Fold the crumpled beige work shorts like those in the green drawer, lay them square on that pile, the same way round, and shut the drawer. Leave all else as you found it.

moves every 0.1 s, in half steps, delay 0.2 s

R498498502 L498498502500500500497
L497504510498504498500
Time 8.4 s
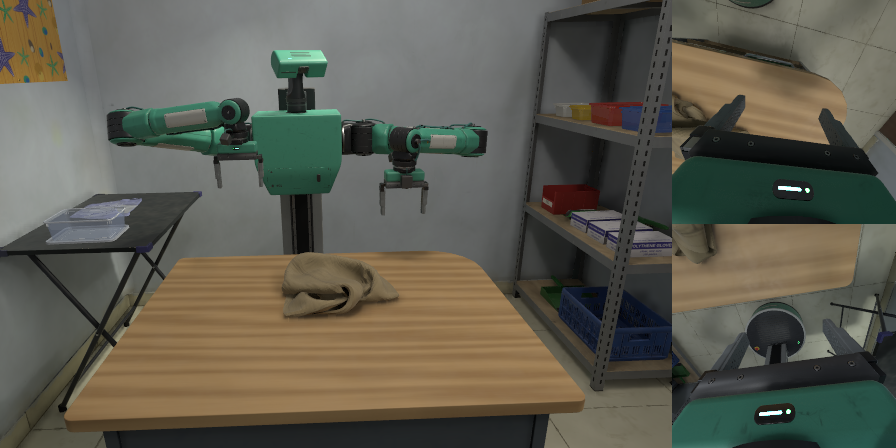C518 R428578585500600500400500494110e339536610 L549601580500600501600500506110e614557644

L496512521496510497495
L496522535494518497500
L495530545489526495494
L492538551489530493500
L492540547489530491494
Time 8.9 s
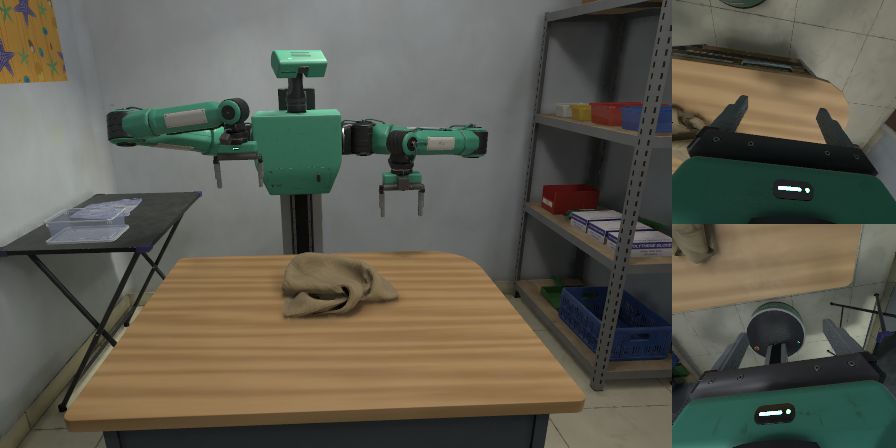C518 R428578585500600500400500494110e339536610 L548606586502600495600497493096e617559649

L491540541489532491500
L491542539489532493495
L488542536487530494500
L488542532487530494494
L489542526489530493500
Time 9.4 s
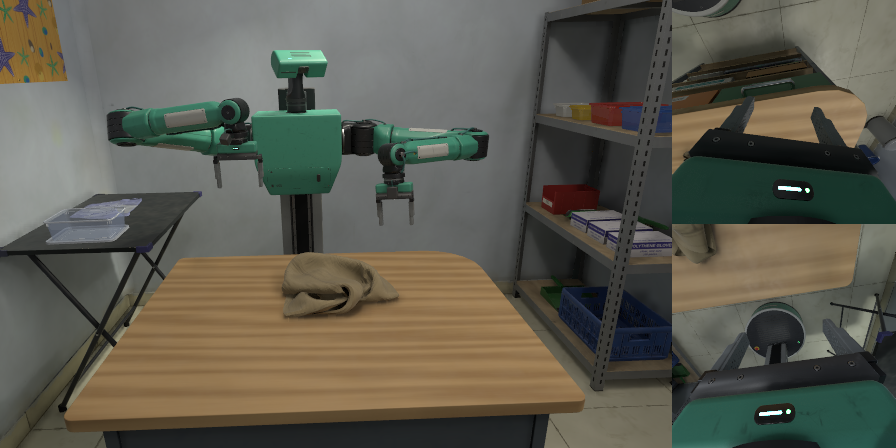C518 R428578585500600500400500494110e339536610 L546617597506598483593488466085e620562656

L489542522489530491495
L488542520489532491500
L486542518487532494494
L488542514487530494500e501510508
L487542512489530493494
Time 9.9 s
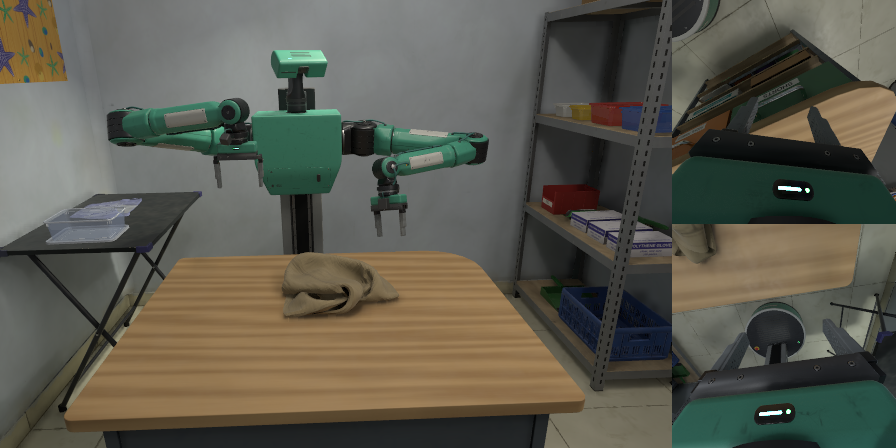C518 R428578585500600500400500494110e339536610 L542629602506595471579477443068e621567661

L485542508489532493500
L487544506489530493497
L488538501485528492500
L490532497482526488500
L494522497478520487500
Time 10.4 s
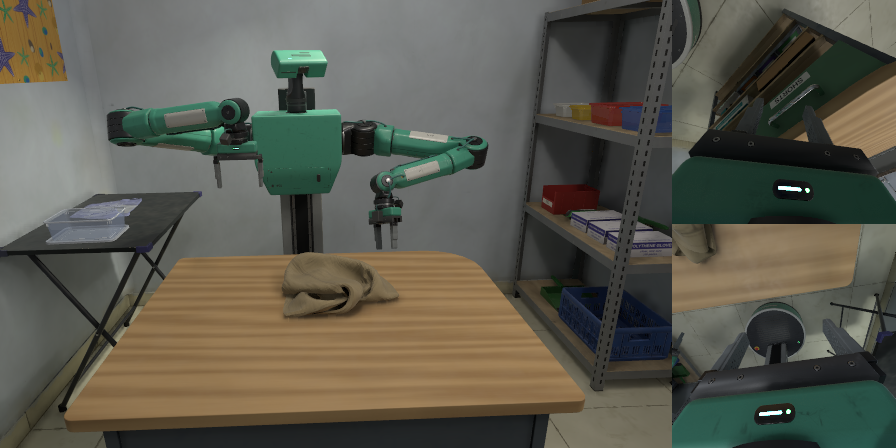C518 R428578585500600500400500494110e339536610 L539641604503591459558465427059e621571662

L495514495476516485496
L497508494474516483500
L497506492474514483500
L497506492474514485500
L495506493474514485495
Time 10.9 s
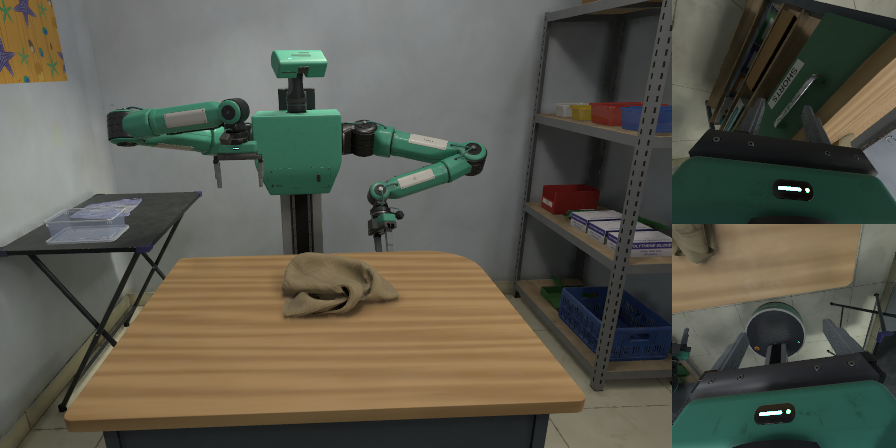C518 R428578585500600500400500494110e339536610 L538645602506579439539442429055e620576661

L495506493474514483500
L495506493474514483500e493520491
L495506493474516483500e493516493
L495506493474516483496
L495506493474514483500
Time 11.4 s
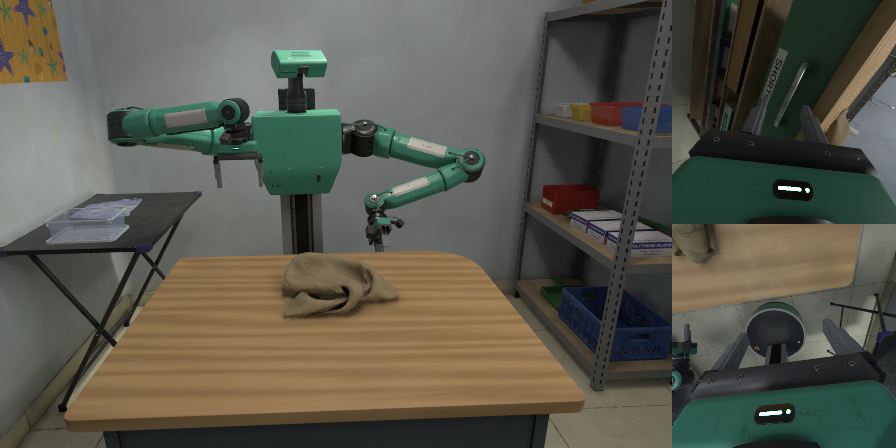C518 R428578585500600500400500494110e339536610 L537647600507562421520422441050e618582660

L495506493474514485500
L495504493476514487500
L495502495481510490500
L496502499489506493500
L498500500496502497500
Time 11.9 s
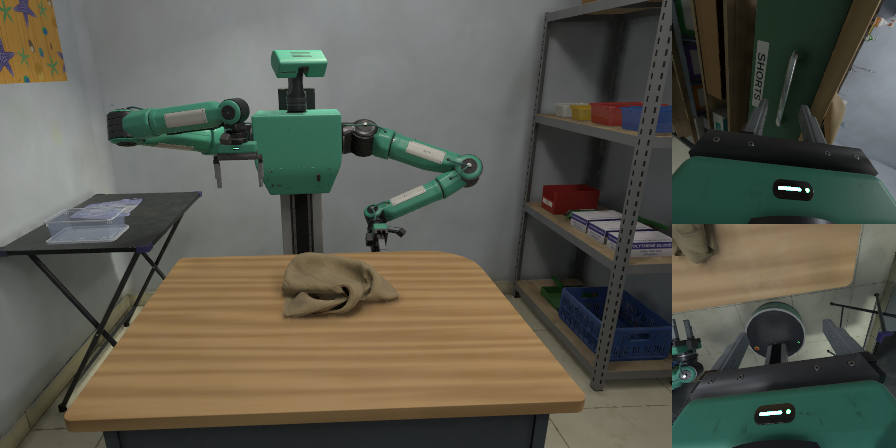C518 R428578585500600500400500494110e339536610 L536649597503542409503409458046e617587660

hold
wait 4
L498496502
hold
hold
L498498500500500500497
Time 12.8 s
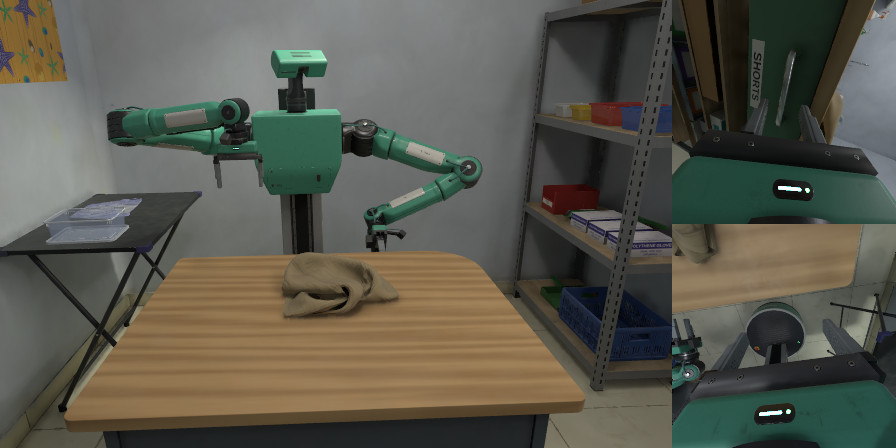C518 R428578585500600500400500494110e339536610 L536649597503540409501409460046e617587660

L500500496
L501504488500500500497
L499508478
L501512472500500500497
L500512470e493500479
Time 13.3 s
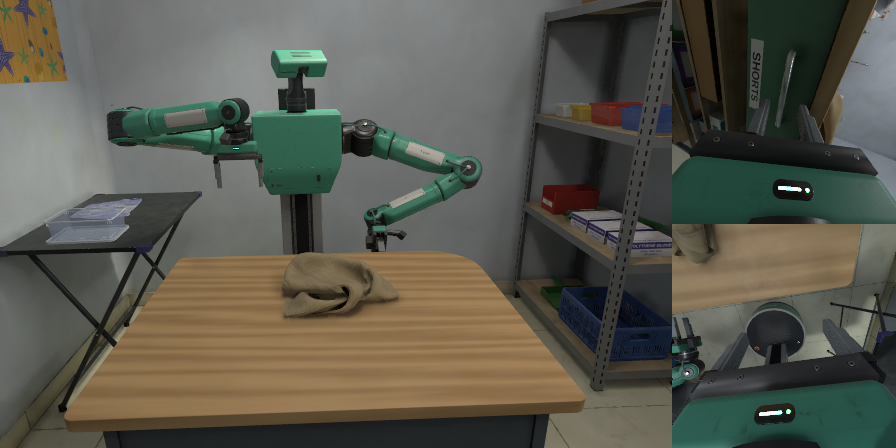C518 R428578585500600500400500494110e339536610 L536650595503541409501409459042e616588658

L500512470e491500477
L500512470
L501512472500500500496
L501510478
L500506484
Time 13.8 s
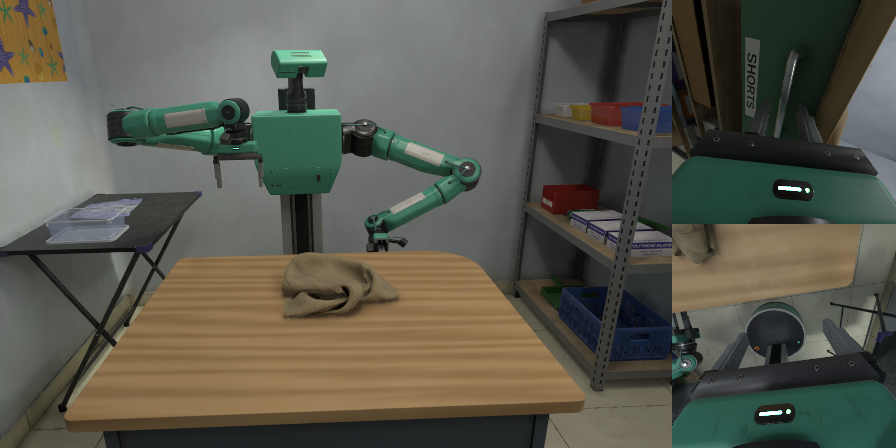C518 R428578585500600500400500494110e339536610 L536654586503541409501409459035e614588654

L499502492
hold
hold
L500498502
L500498502500500500465
hold
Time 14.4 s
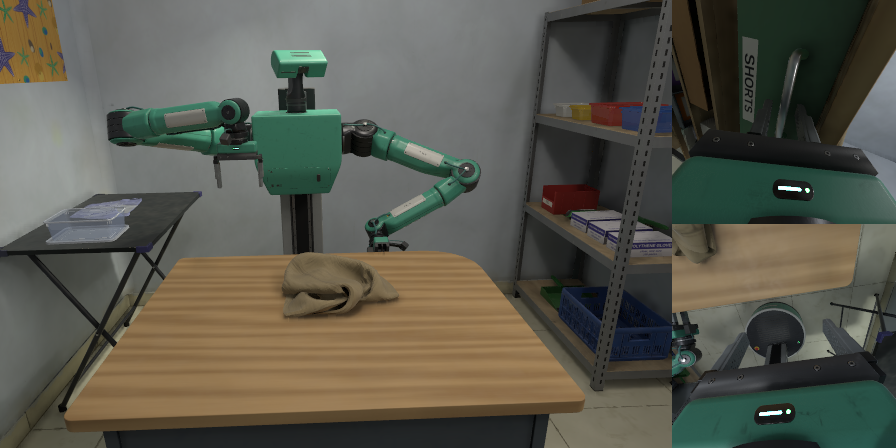C518 R428578585500600500400500494110e339536610 L536655584503541409501409459035e614589653

hold
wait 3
L499496510
L498496520
L497498539
L496498553
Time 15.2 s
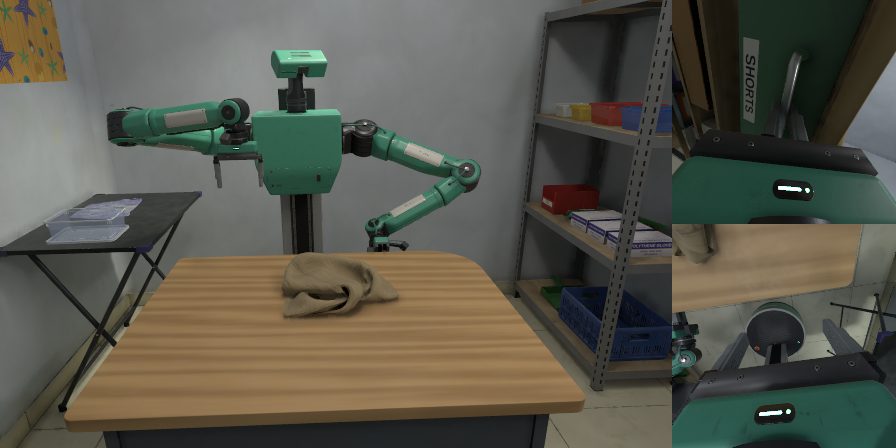C518 R428578585500600500400500494110e339536610 L536655584503541409501409459012e614589653

L497498559e506502515
L497498557
L497498555
L497498557
L497498557
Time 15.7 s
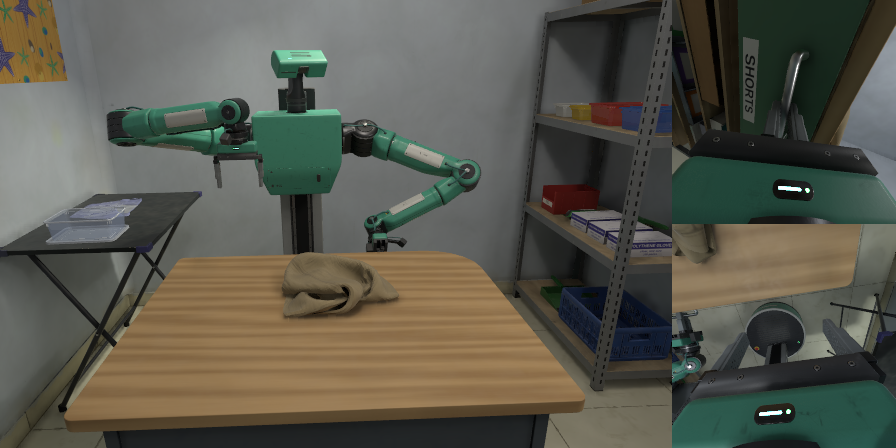C518 R428578585500600500400500494110e339536610 L536655595503540409501408460012e615590658

L497498557
L497498557
L497498557e501504512
L497498557
L497500555
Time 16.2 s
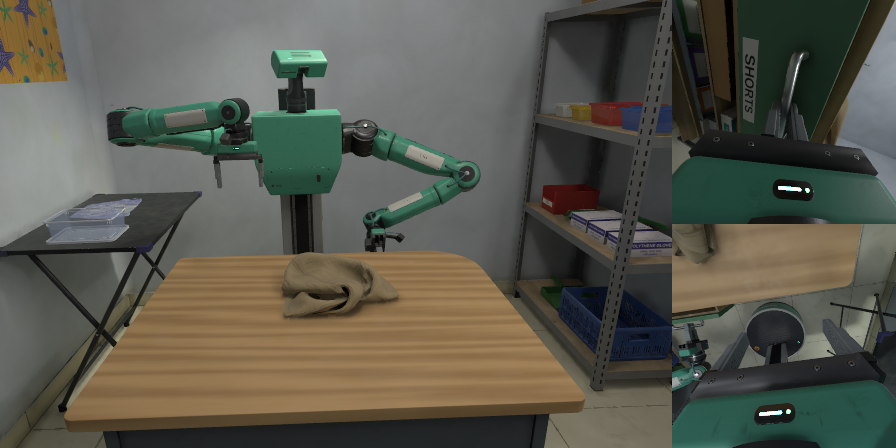C518 R428578585500600500400500494110e339536610 L535655608503540408501408460012e616592663

L497500557
L497500557
L495500557
L495500557
L495500557
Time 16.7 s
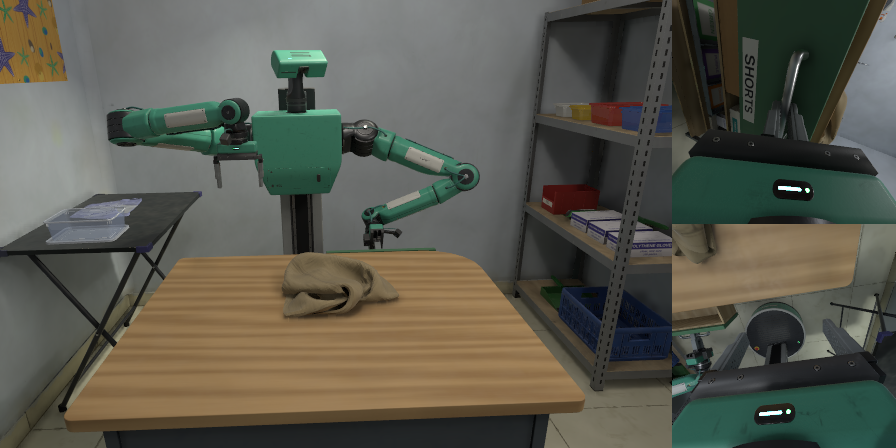C518 R428578585500600500400500494110e339536610 L535655620503540408501408460012e617594667

L497500555e501512528
L496500547e501510526
L496500537
L497500525
hold
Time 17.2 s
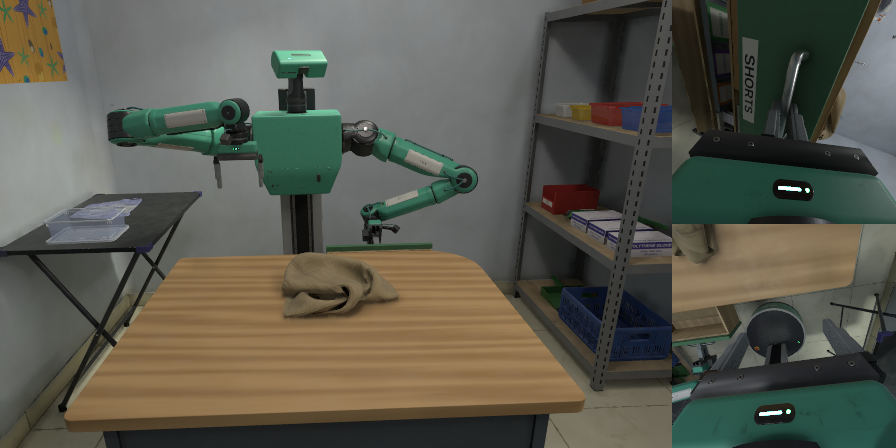C518 R428578585500600500400500494110e339536610 L535655631503540408501408460012e617596673

hold
hold
L496500517
L497500523
L496500531
L496500537e500508518
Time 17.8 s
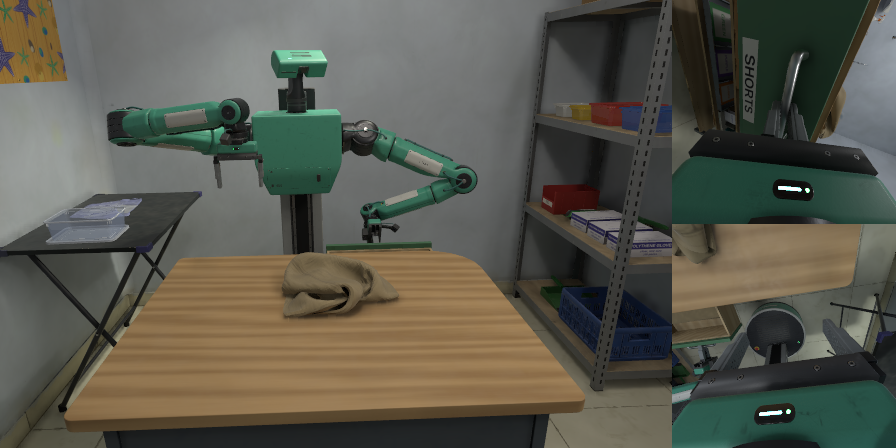C518 R428578585500600500400500494110e339536610 L535655633503540408501408460012e617597673

L497500539e499508524
L497500539e501506524
L497502539e498508518
L497502539
L496502533
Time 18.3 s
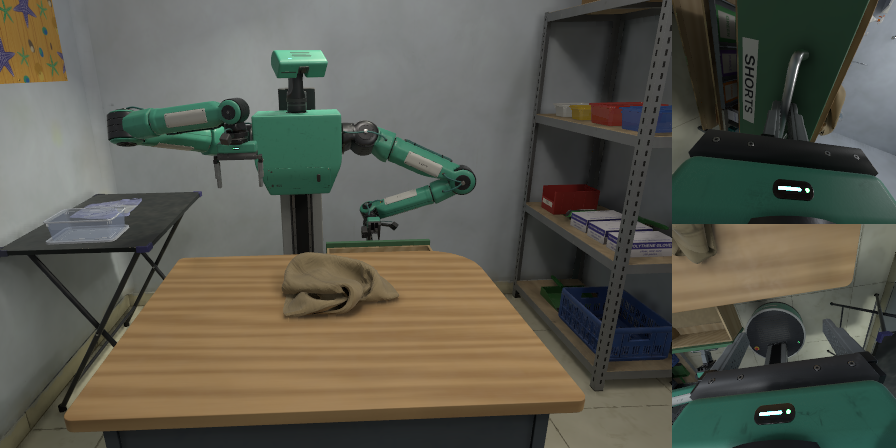C518 R428578585500600500400500494110e339536610 L535655640503540408501408460012e617598678

L495502527
L496502519
hold
hold
L496502515
